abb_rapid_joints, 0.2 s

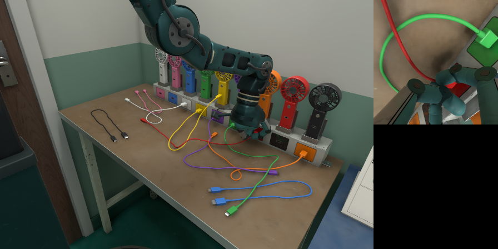R joints 20 23 51 -6 -89 -18, 493 -147 21, 41 -2 -91, 91 0 41, 15, tips 0 29 106, 8 5 134, -8 5 135. Torso joints 831. Base. Camera -112 -419 439, 64 58 -50, 68 -73 1
MoveAbsJ [20.1,23.3,50.9,-6.5,-88.9,-18.4], vmax, fine, tool0;
g_MoveTo 15.3;
Set_thumb [0.0,29.3,106.4];
Set_index [7.9,4.6,134.5];
Set_middle [-8.1,4.7,134.6];
Set_torso [830.6];
Set_base [0.0,0.0,0.0];

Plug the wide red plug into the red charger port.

MoveAbsJ [20.1,23.1,51.2,-6.5,-89.1,-18.4], vmax, fine, tool0;
g_MoveTo 30.9;
Set_thumb [0.0,29.3,104.5];
Set_index [21.9,12.6,141.0];
Set_middle [-22.1,12.7,141.1];
